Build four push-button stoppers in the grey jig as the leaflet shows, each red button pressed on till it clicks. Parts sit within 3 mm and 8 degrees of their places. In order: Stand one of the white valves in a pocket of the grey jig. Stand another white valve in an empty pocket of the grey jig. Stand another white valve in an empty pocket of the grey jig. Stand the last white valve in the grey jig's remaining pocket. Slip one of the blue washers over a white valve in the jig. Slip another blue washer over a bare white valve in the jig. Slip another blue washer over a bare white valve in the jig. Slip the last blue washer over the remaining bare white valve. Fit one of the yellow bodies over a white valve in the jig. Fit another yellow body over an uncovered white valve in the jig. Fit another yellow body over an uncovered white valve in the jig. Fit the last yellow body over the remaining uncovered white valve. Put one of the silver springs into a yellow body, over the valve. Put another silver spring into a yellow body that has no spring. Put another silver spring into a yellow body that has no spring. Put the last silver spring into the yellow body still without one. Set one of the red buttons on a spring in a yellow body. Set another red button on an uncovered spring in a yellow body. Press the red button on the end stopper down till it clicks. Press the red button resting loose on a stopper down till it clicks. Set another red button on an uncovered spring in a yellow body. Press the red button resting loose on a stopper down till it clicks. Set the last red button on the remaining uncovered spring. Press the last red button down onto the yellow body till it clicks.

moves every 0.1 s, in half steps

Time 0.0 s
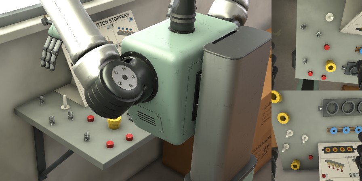C529 R555660689500600499436499423126t500425645i523574647m500574647r477574647e601575631 L443673612500600500563500577126t500576645i523426647m500426647r477426647e448581536

R500498496 L500498496
hold
R502498497
R506500494499500502500
R510502494
R514504492498502503500
R515506490497502505500
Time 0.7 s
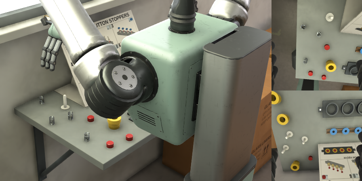C529 R556660689498600498436497423126t500425645i523574647m500574647r477574647e603576630 L443673612500600500563500577126t500576645i523426647m500426647r477426647e448581536

R517510487496500507500
R516514484496500507500
R517516482495500509500
R515518481492500509500
R515524478492500509500
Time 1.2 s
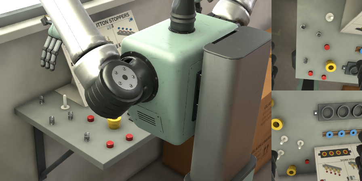C529 R560665685490599493436488424126t500425645i523574647m500574647r477574647e612581630 L443673612500600500563500577126t500576645i523426647m500426647r477426647e448581536

R512528475491498511500
R508530470490496513500
R500532468490494513500e534546506
R493534464489494515500e532554509
R488536461489492515500e529556510
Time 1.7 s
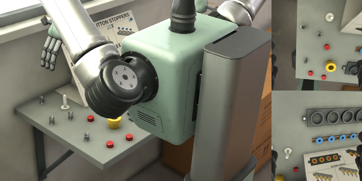C529 R561674677479596483442473423126t500425645i523574647m500574647r477574647e622593630 L443673612500600500563500577126t500576645i523426647m500426647r477426647e448581536

R480538459488488516500e524556511
R472536456488486516500e517560514
R462536453490484517500e512564516
R455534449489482519500e508566518
R451530449490480517500e501564522
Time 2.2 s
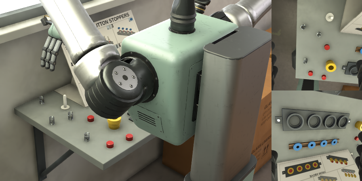C529 R552684665467589469458457420126t500425645i523574647m500574647r477574647e627609633 L443673612500600500563500577126t500576645i523426647m500426647r477426647e448581536

R447526449493478517500e493562524
R444522449493476517500e488560525
R444518449495474516500e481552526
R446516453498474515500e476548525
R449512457501474514500e473544526
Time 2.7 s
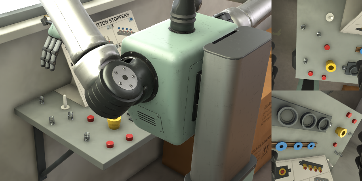C529 R536691652463582456485448416126t500425645i523574647m500574647r477574647e624624639 L443673612500600500563500577126t500576645i523426647m500426647r477426647e448581536

R452510459502474513500e472536525
R455508462504474509500
R456506463507474508500
R460504465508472509500e465518524
R462502466509472508500e463506525 Le502500504
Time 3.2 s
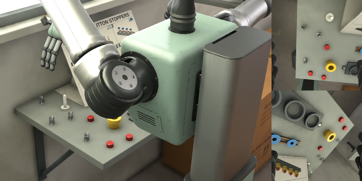C529 R524693642467581451513452413126t500425645i523574647m500574647r477574647e615631645 L443673612500600500563500577126t500576645i523426647m500426647r477426647e448581536

R464498470510472506500e460500525
R462494469515468506500e456494525
R466494471516468505500e454488524
R474494478514472504500e460484521
R479492484515474502500e461478517
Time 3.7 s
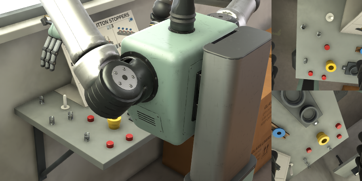C529 R515693635477585453538463415126t500425645i523574647m500574647r477574647e605629651 L443673612500600500563500577126t500576645i523426647m500426647r477426647e448581536

R483492486516476500500e465472517
R487490490516476500500e467470513
R490490494518476501500e469468510
R495490497519478499500e471464506
R499488502518480497500e474462506
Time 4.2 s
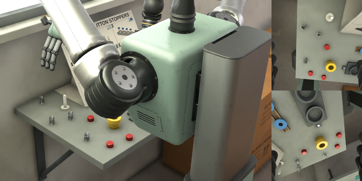C529 R513691634486592463557477421126t500425645i523574647m500574647r477574647e596620654 L443673612500600500563500577126t500576645i523426647m500426647r477426647e448581536

R501486505518480497500e473462503
R503486506518482497500e477462500
R506486510516484496500e480460498
R507486511516486496500e481462496
R509486512516488496500e487462495 L501498498
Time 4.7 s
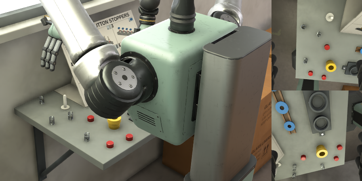C529 R514688637494597477569487429126t500425645i523574647m500574647r477574647e591610653 L443673612500600500563500577126t500576645i523426647m500426647r477426647e448581536

R511486513516490496500e488462493
R511484513515490495500e488466493
R511484513514492496500e489470491
R511486513512494495500e493470492
R511486513511494497500e493474492
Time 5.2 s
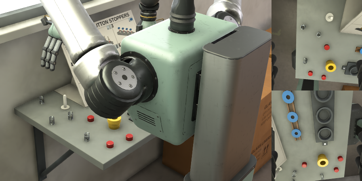C529 R517684642500599490574493433126t500425645i523574647m500574647r477574647e590601651 L443673612500600500563500577126t500576645i523426647m500426647r477426647e448581537

R510488510509494496500e495478493
R509490508508496498500e495480493
R508490507506498497500e496484495
R506490506505498499500e493488496
R505494503504498498500e495490497
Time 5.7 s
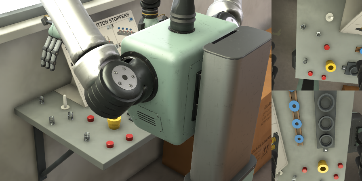C529 R519682646502600496577496436126t500425645i523574647m500574647r477574647e590596649 L443673612500600500563500577126t500576645i523426647m500426647r477426647e448581537

R503496499503498499500
hold
hold
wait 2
R500496496
hold
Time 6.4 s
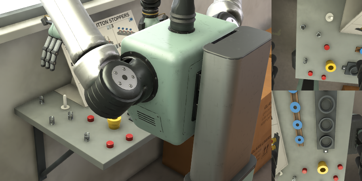C529 R520681646503600498577496436126t500425645i523574647m500574647r477574647e590596649 L443673612500600500563500577126t500576645i523426647m500426647r477426647e448581537

hold
R500498496
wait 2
B500496500
B499489499
B498480498
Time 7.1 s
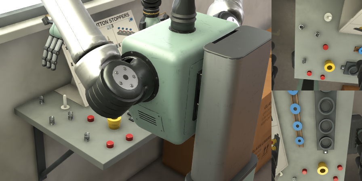C529 R521681648503600498577496436126t500425645i523574647m500574647r477574647e592595650 L445673614500600501564500577126t500576645i523426647m500426647r477426647e450581538

B496471498
B496463497
B495455496
B494449496
B494445496
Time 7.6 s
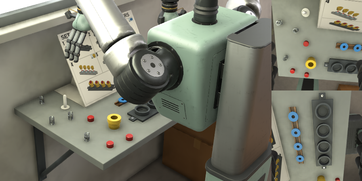C529 R541681665503600498576496435126t500425645i523574647m500574647r477574647e609596664 L464673632500600500565500576126t500576645i523426647m500426647r477426647e465581554

B494442495
B493440495
B493439495
B493440495
B494441495
